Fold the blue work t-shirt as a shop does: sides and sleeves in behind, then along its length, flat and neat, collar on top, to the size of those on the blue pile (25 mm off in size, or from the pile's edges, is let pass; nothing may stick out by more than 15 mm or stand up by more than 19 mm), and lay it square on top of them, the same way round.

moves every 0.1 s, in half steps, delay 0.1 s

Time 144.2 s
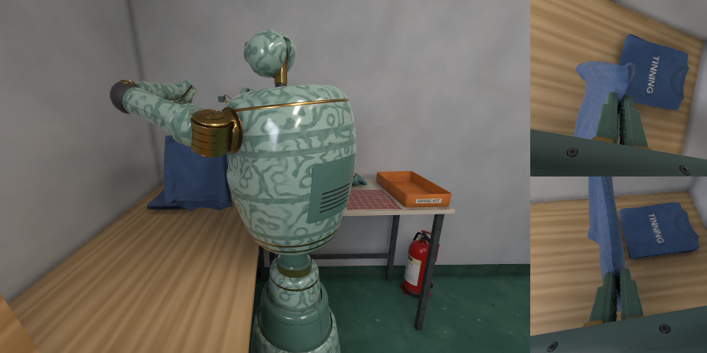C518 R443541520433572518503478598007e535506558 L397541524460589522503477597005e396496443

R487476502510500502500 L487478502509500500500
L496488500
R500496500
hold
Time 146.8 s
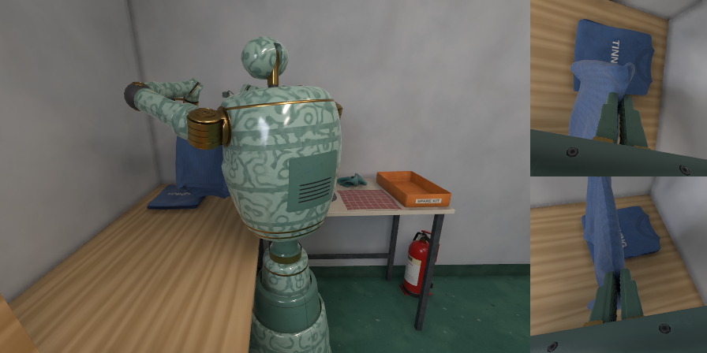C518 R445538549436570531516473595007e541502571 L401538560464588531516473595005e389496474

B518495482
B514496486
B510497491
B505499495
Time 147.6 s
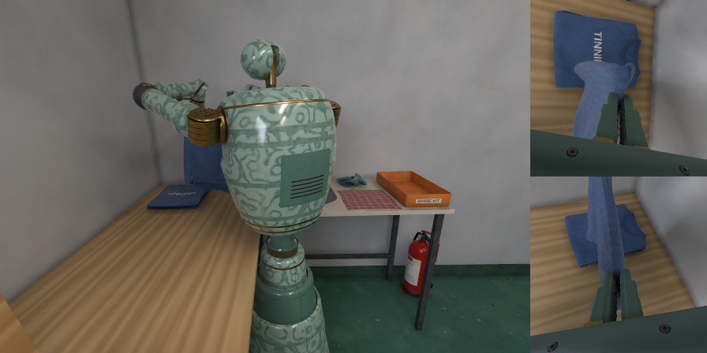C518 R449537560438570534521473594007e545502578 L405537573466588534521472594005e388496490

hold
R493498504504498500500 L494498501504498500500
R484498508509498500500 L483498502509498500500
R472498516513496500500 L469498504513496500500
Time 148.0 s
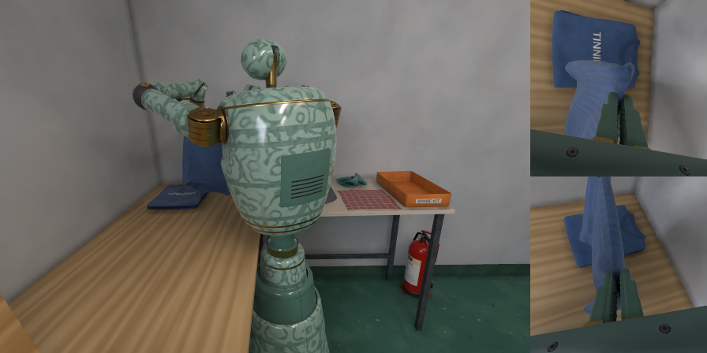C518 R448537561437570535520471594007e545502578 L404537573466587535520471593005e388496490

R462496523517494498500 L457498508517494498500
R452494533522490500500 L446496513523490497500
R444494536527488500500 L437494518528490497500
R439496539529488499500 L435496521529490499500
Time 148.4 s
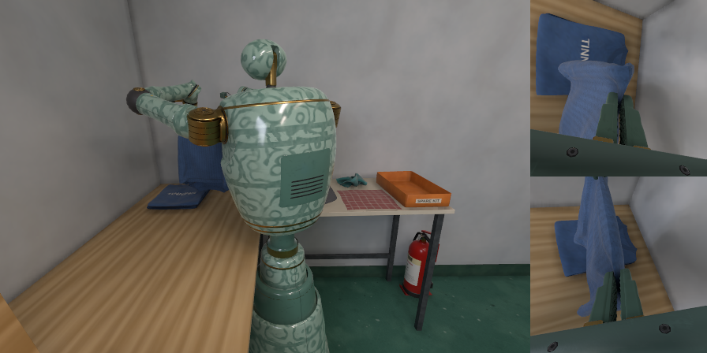C518 R439537567436565540515459590007e540503577 L394537576465583544515458590005e384500486

R439494539530490498500 L433496522529488499500
R439496539531488500500 L432496525530488498500
R439496539530488501500 L435498526530488498500
R439496539530488501500 L435498527529490499500
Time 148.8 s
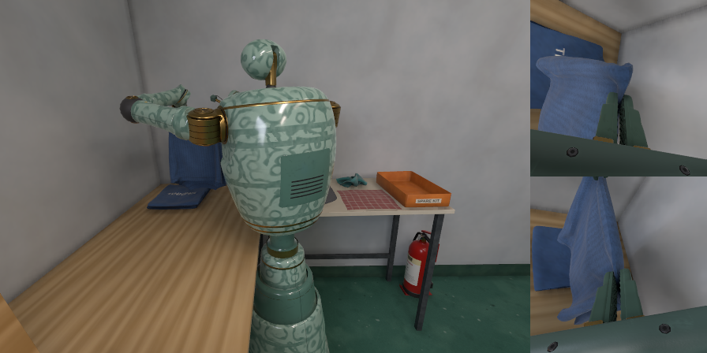C518 R426537575433557548507441580007e531506576 L380536581463573558507440580005e380507481

R440496541530490501500 L435496527529490499500
R440496541530492501500 L436498529530494501500
R439496539530494501500 L438498533530496501500
R439496539528496502500 L437498535530498501500
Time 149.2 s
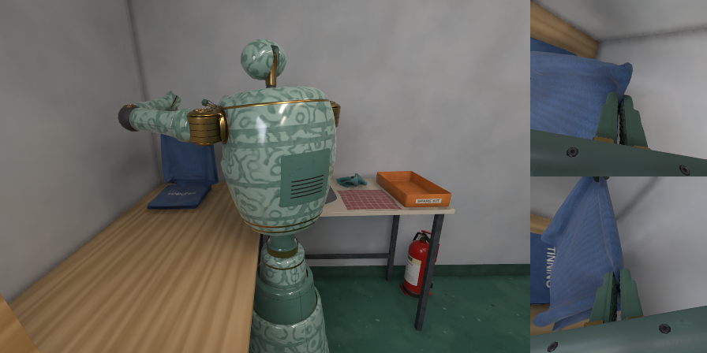C518 R413536584429546554502426567006e523510573 L367536588460561569502426567005e378514478

R442498540528498502500 L438498537527500500500
R449498536526498503500 L446498536525500501500
R456496528521498503500 L457498530521500501500
R469496520516498501500 L470498521516500501500
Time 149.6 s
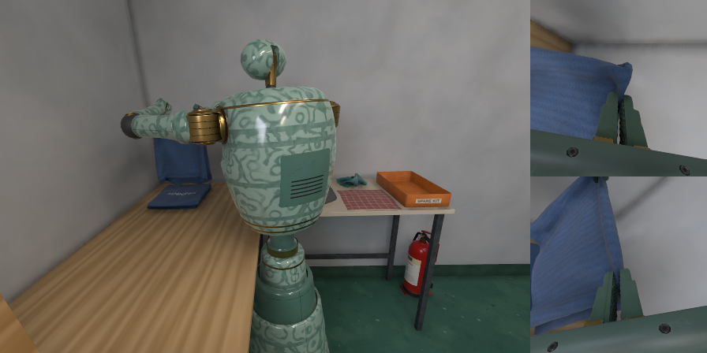C518 R401537592428536560501415552006e514513568 L355537596460548578501415552005e378521480

R481496512512498501500 L480496514512500501500
R492498506 L490496507
hold
hold
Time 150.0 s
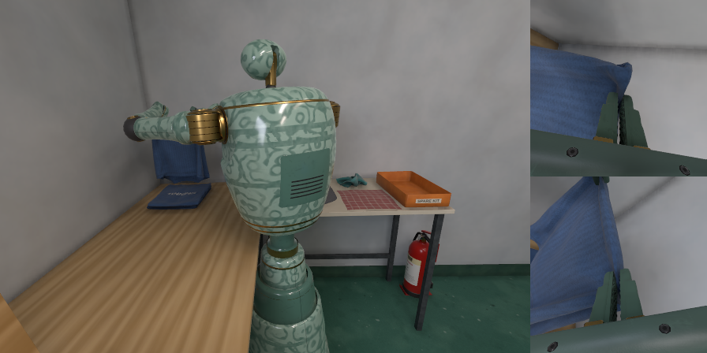C518 R397536594427532561501412547006e509514565 L351536599460543581501412547005e379524481

hold
hold
hold
L502496499
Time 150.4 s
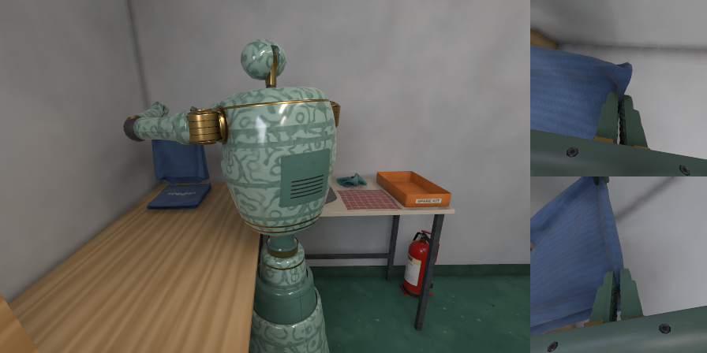C518 R397536594427531561501412547006e509514565 L351536599460543581502412547005e379524481

hold
hold
hold
hold
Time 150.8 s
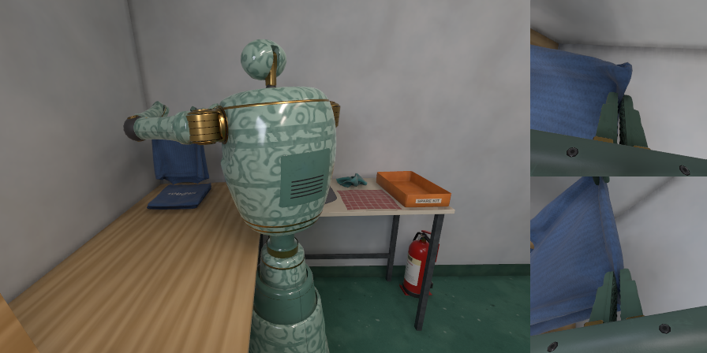C518 R397536594427531561501412547006e509514565 L352536599460543581502412547005e379524481

hold
hold
hold
hold
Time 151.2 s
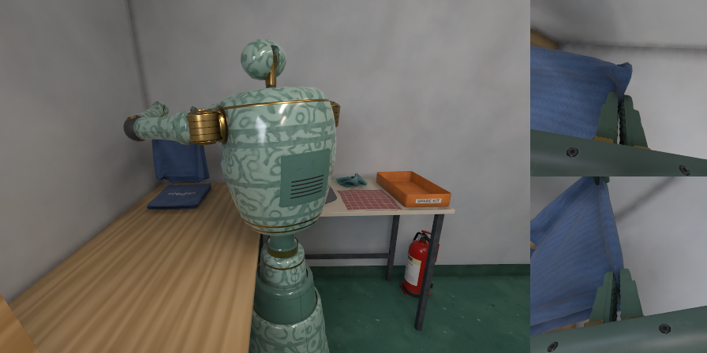C518 R397536594427531561501412547006e509514565 L352536599460543581502412547005e379524481

hold
hold
hold
hold
hold
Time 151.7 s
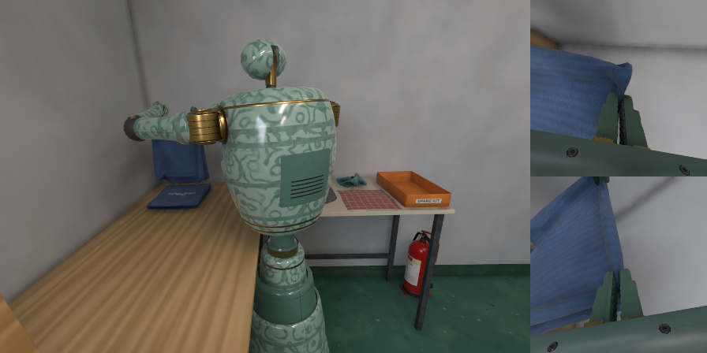C518 R397536594427531561501412547006e509514565 L352536599460543581502412547005e379524481

hold
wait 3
R503498552513500500500 L502496555515500499500
R506496602525498501500 L502496604527500500500e554516591
R507500608525496501500e499508503 L504504607525500501500
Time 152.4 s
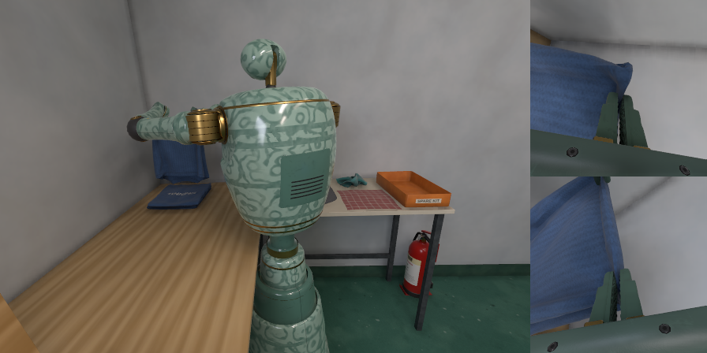C518 R397536600427528563501409542006e509514565 L352536605461538584501409541005e380524485

R506500580521496501500e496498497 L502500577521498501500
R504494554518498500500e492494493 L500496554518498500500
R504492549516498501500e487496491 L501494551516500501500
R503496547514498502500 L503498547513500500500
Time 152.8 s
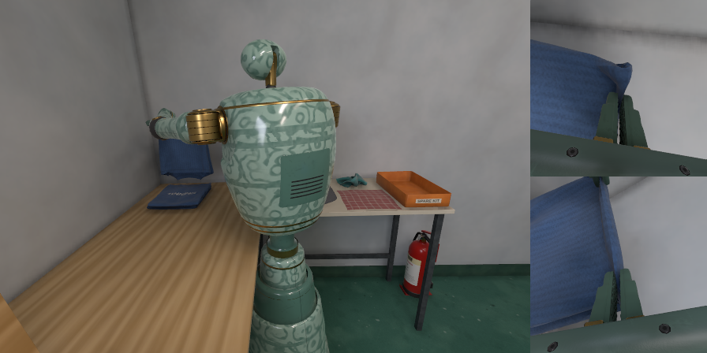C518 R398536617426519564501404529006e509515565 L352536621461526588501404529005e393527501

R504498531 L502500530
R503514510 L500512509503498501500
R500556496497500499500 L498556496496500502500e531516518
R497602490489500501500 L499604489491500500500e538530523
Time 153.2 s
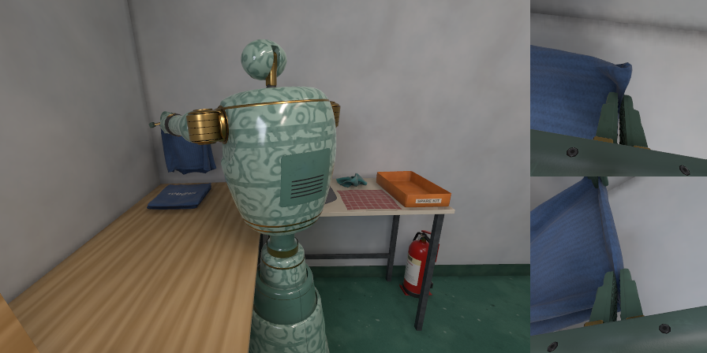C518 R398539622425516564501403525006e507516563 L353538627461522589501403525005e404525511

R498622487480502501500 L499622485482498500500e527536514
R501610479476502501500 L500608478476498501500e493538490
R501582466480500501500 L499576467479500502500e447532459
R500556460483500502500 L498554459482500500500e430522443
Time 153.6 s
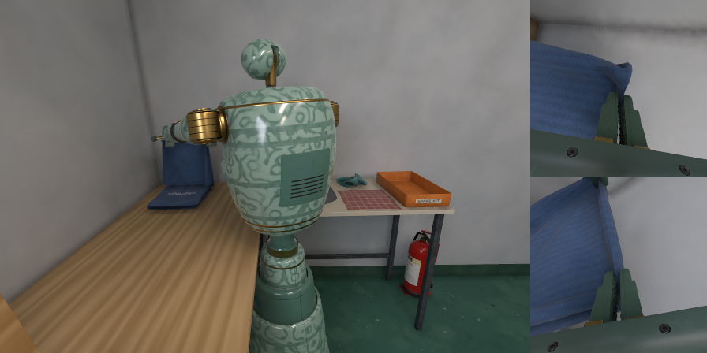C518 R398562619425524562501408538006e505528561 L353561624460534585501407537005e408532513

R499548458485500501500 L500554455482500500500e437516444
R499554453482500500500 L500556451482500500500
R500564442479500499500 L501564439479500499500
R500552446482500500500 L499552445482500500500
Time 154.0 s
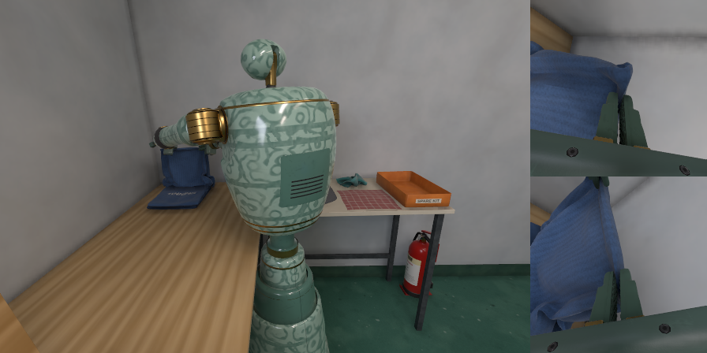C518 R397573610425531559502413549006e506533561 L352573615460544580502413549005e395536502

R500528469 L499526467
L502506490
hold
hold
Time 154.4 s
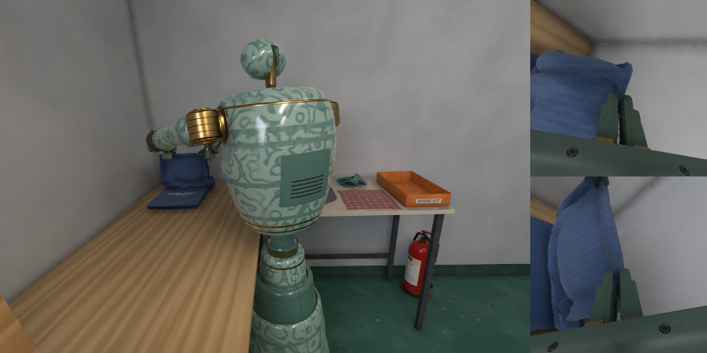C518 R397579604425535557502416554006e506536561 L352579609460549578502416554005e390538496

hold
L499496498498500501500
R502498499
R502498499498500501500
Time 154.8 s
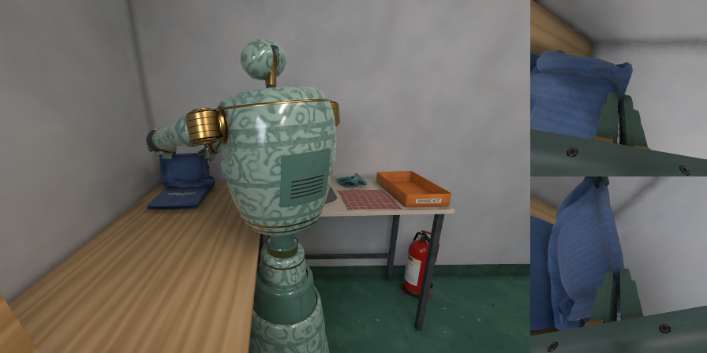C518 R397579604425535557502416554006e506536561 L352579609460549577502416554005e390538496

hold
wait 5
R502496499 L502496499
Re504504509 Le492502497
Re506508517 Le484508495
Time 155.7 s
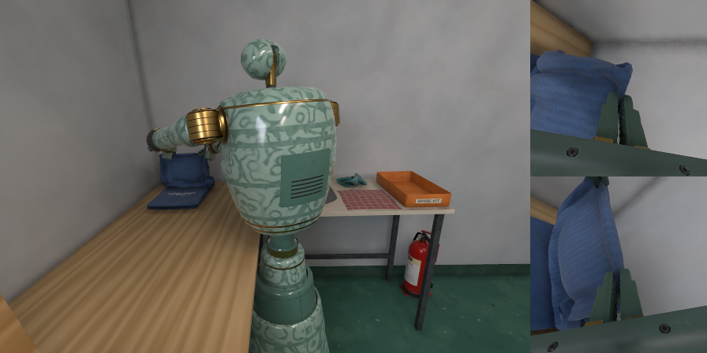C518 R397579604425535556502416555006e506536561 L352578609460549577502416554005e390538496

Re508510521 Le480514492
Re506510521 Le481516494
Re508512521 Le481518494
R501498497e506512517 L502496499e484516495
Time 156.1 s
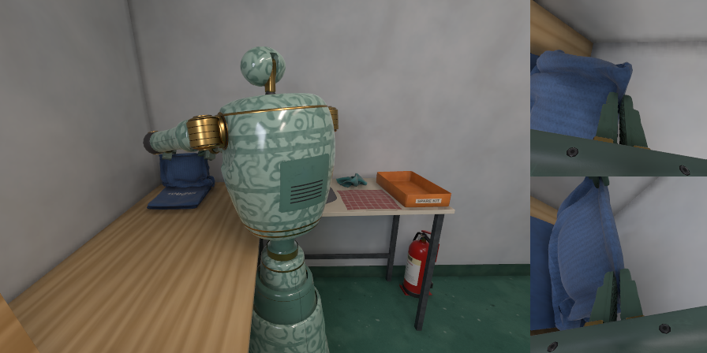C518 R397579604425535556502416555006e508538565 L352579609460549577502416555005e387540495

R501498497e504510513 L500500500e489512496
R501500497e502506508 L500500500e493508499
hold
hold
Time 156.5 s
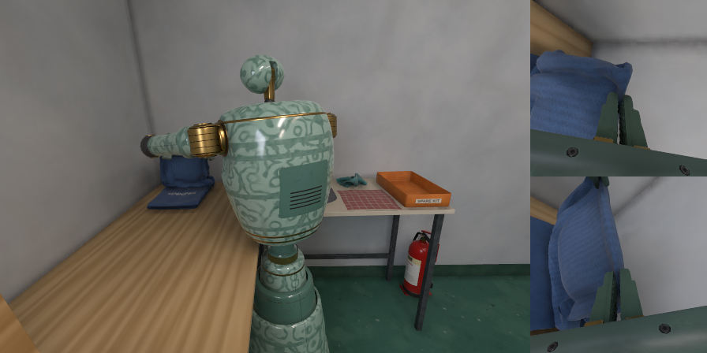C518 R397579604425535556502416555006e509540568 L352579609460549577502416555005e384543494

R502498499
hold
hold
R499500498 L498498496
R494500492500498500500 L492498488500498500500 B500500497
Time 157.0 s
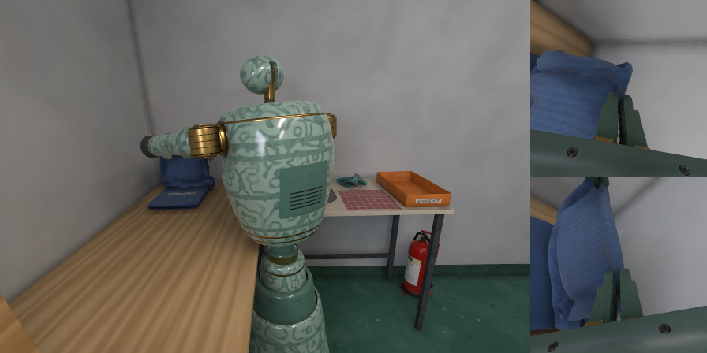C518 R397579604425535556502416555006e509540568 L352579609460549577502416554005e384543494

R485500483500496500500 L483498479500496500500 B500500492
R478498478500494500500 L476500469500494500500 B500500487
R475498477500494500500 L475498468500494500500 B501500485
R479498479 L477498471 B501500487
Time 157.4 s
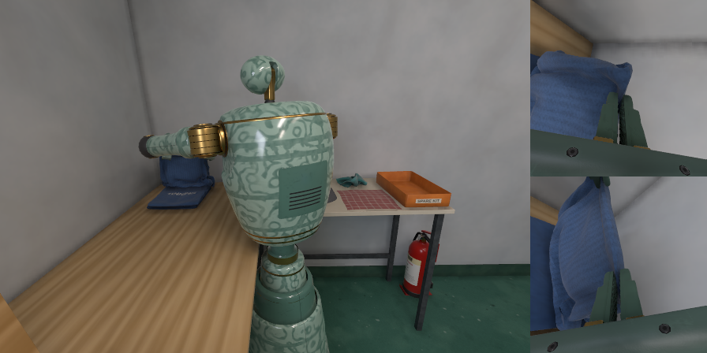C518 R397579604425535556502416555006e508540566 L352579608460549577502416554005e382543493

R485500487500498500500 L484500481500496500500 B500500491
R495500494500498500500
L500498496
hold
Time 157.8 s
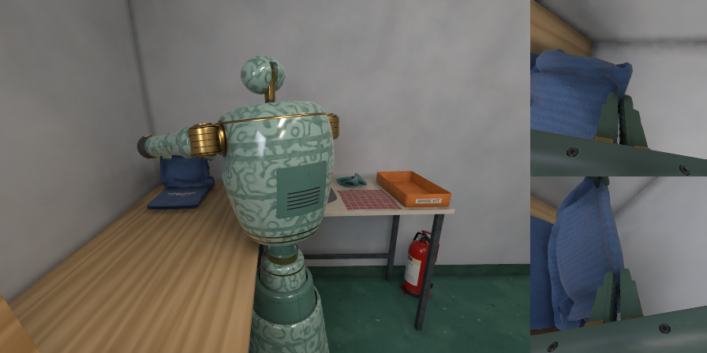C518 R397579604425535556502416555006e508541564 L352579609460549577502416554005e381544494

R500498500
hold
hold
hold
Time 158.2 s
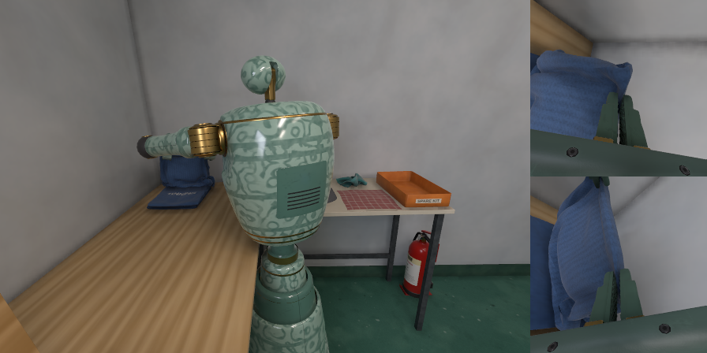C518 R397579604425535556502416555006e508540564 L352579609460549577502416554005e381544493

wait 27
R501486502 L500486500
R502470504503500501500 L501470502503500501500
R503448505507500501500 L501448506507498501500
R504430507509498500500 L502430508509498500500
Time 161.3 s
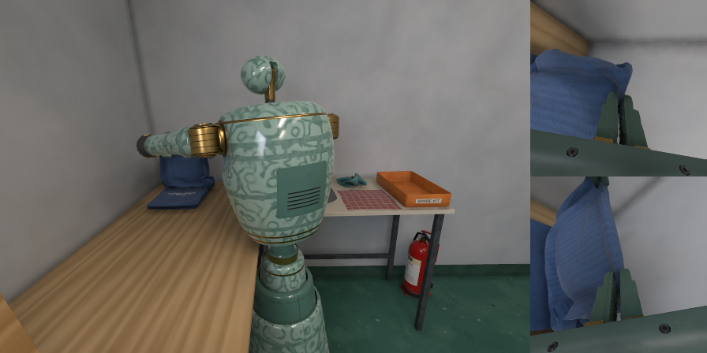C518 R397575605425534556502415553006e508539565 L352575609460548578502415553005e381543493

R503410510509498500500 L502412513509498500500
R504398512510498502500 L502400513510498502500
R503394510512498501500 L502394513512498501500e502456508
R504394512511500499500 L501394511512498501500
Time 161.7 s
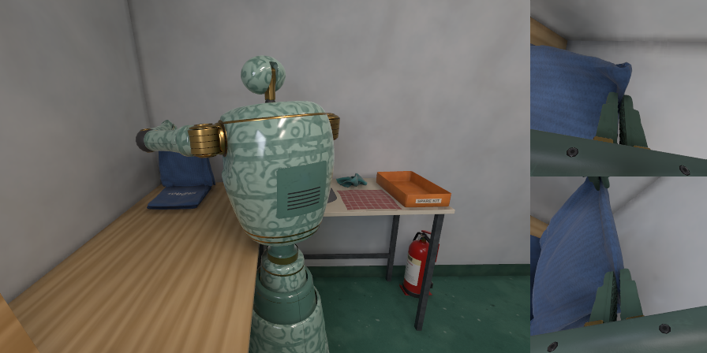C518 R397557607424530558502412547006e510529566 L352557612458543580501412547005e381537494

R504392512509500500500 L501394511510500502500
R503394510509500500500 L501394511510500502500
R504404507509500500500 L503404510509498500500
R503418505509500500500e495446480 L502418508509498500500
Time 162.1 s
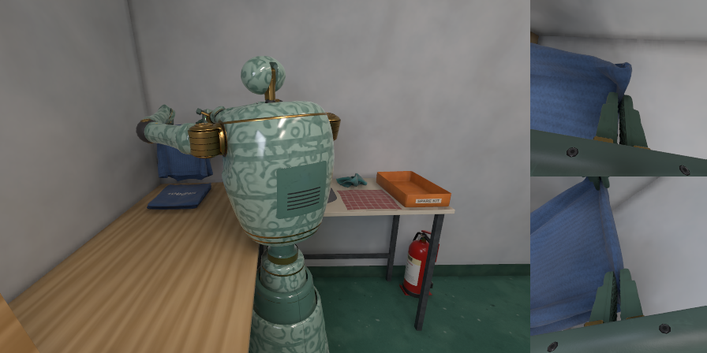C518 R398535610424526559501409541006e511516565 L352535614458537583502409541005e382528496

R500438504507500501500e493458481 L500440504507498501500
R501458502e496472487 L499460503505498502500
R503482501e498490496 L500482500
R503490501
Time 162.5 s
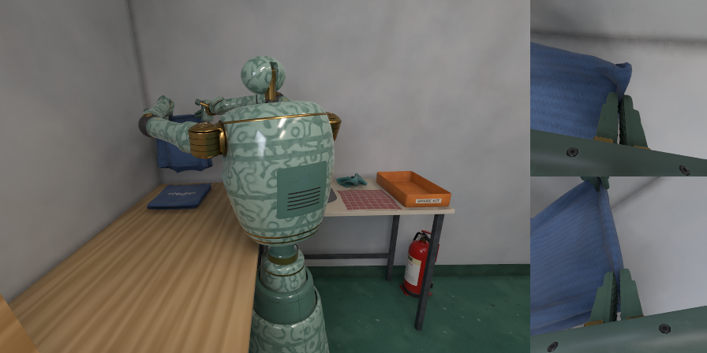C518 R398524611424524560501407538006e510508561 L352524615457533584501407537005e384523498

hold
hold
L499498498
L500498500
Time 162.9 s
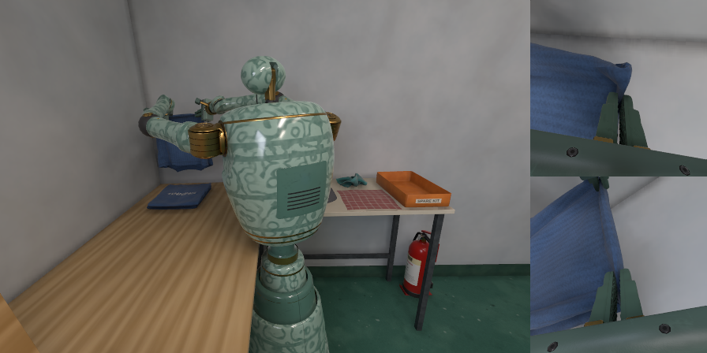C518 R398524611424524560501407538006e510507561 L352524615457533584501407537005e384523498

hold
hold
hold
hold
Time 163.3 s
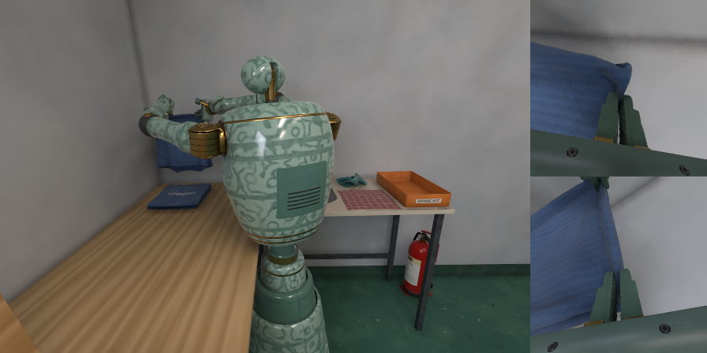C518 R398524611424524560501407538006e510507561 L352524616457533584501407537005e384523499

hold
hold
hold
hold
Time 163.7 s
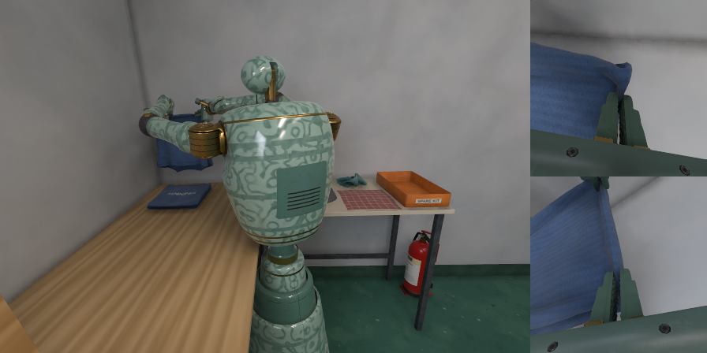C518 R398524611424524560501407538006e510507561 L352524616457533584501407537005e384523499

hold
hold
hold
hold
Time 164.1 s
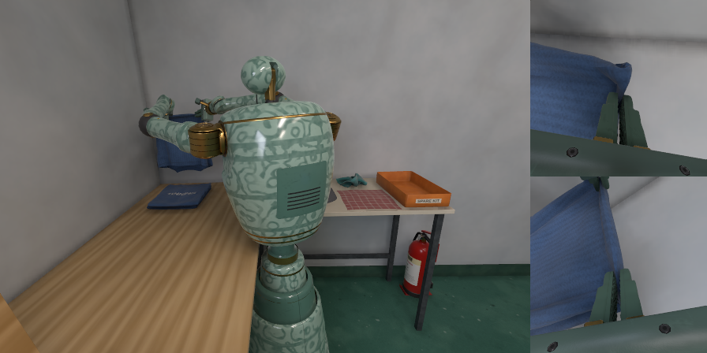C518 R398524611424524560501407538006e510507561 L352524616457533584501407537005e384523499

hold
hold
hold
hold
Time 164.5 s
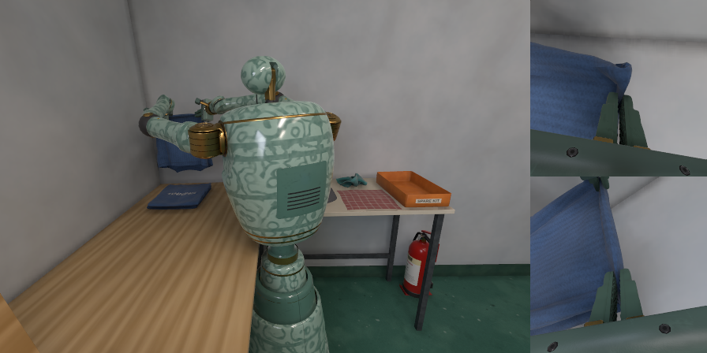C518 R398524611424524560501407538006e510507561 L352524616457533584501407537005e384523499

hold
hold
R503502528509500500500 L500500527509502500500
R503504556518498500500e486518498 L501504555518502500500
R503514570521498501500e482526495 L501514571521502498500
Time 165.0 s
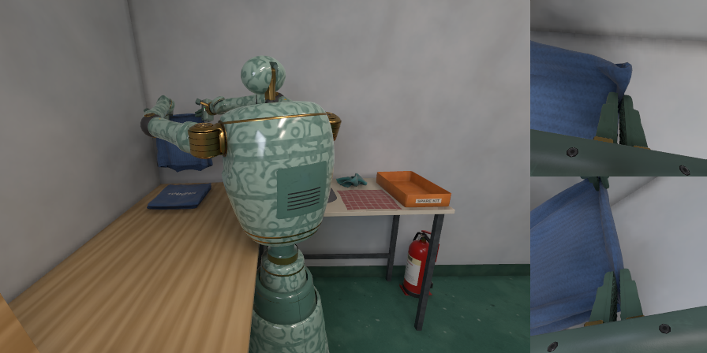C518 R398524614424521561501406534006e510508561 L352524619458530586501406534005e385523500

R505516564521498501500 L503518565521502498500
R504526554521498501500 L502528553520500499500
R502534546518496500500e479550495 L500534545516500501500
R502528530512498501500 L501528529512498501500
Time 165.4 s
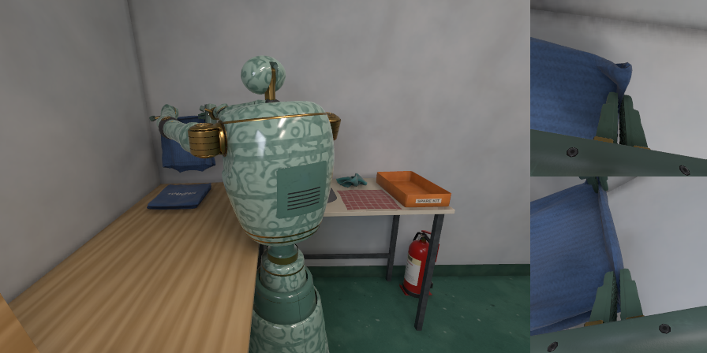C518 R398529627423513562501402521006e506516561 L353529632459519589500402521005e397528513

R502510513 L500512509
L498498496
R500496496502500499500
hold
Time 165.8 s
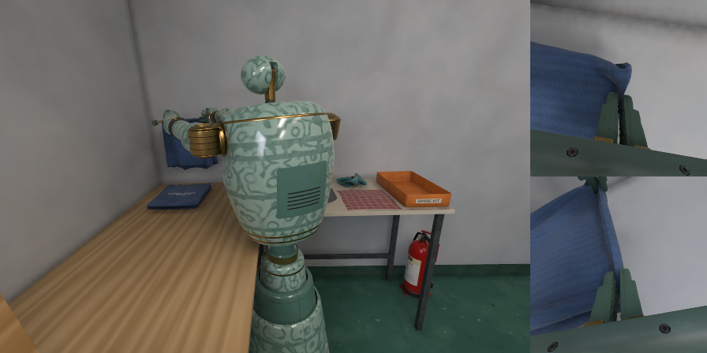C518 R398532630422510562501402518006e504520560 L353532634459515590500401517005e405529519

hold
hold
hold
hold
